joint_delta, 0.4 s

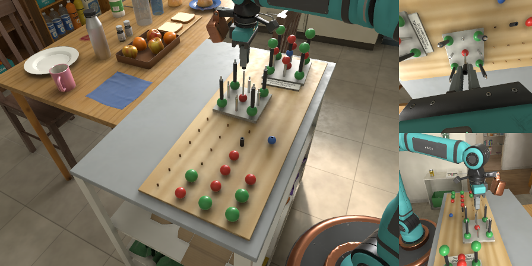R joints 28 1 99 0 80 -33, 593 -285 183, 0 0 -100, -9 100 0, 12. Camera 288 502 689, 39 -61 -69, -88 -47 -7

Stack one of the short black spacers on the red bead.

R501501512500486499489
